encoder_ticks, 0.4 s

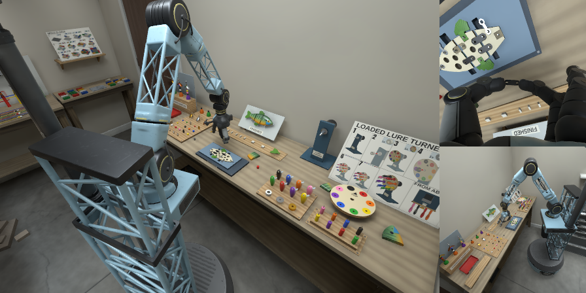R joints -8 31 -12 119 8 30 -50, 625 -30 61, 1 -4 -100, 76 65 -2, 24, tips 0 -26 158, 30 111 168, 0 21 160, -30 117 164. Torso joints 525. Base. Camera -332 -458 773, 73 35 -59, 40 -92 -4
1954,2402,1909,3402,2139,2388,1484,24,0,-26,158,30,111,168,0,21,160,-30,117,164,525,0,0,2048

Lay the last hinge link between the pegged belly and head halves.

1837,2406,1763,3428,2240,2422,1889,9,0,-24,157,30,111,167,0,19,158,-30,117,164,525,0,0,2048
